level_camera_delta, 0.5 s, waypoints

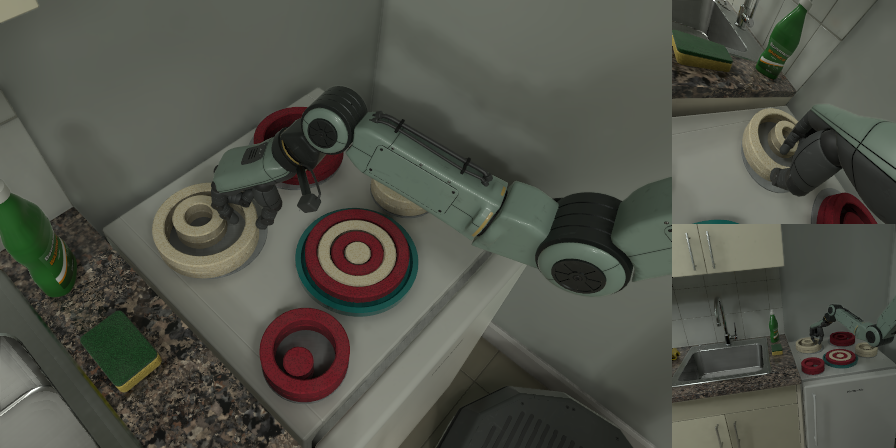R -123 687 500, -5 100 1, -98 -5 17, 14, tips 20 33 148, 21 79 150, 8 52 90, -13 49 80. Base. Camera 1614, 3 81 58, 100 -3 0

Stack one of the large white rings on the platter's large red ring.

R501528500500500500501t500500500i500500500m500501499r500500500 B500500500
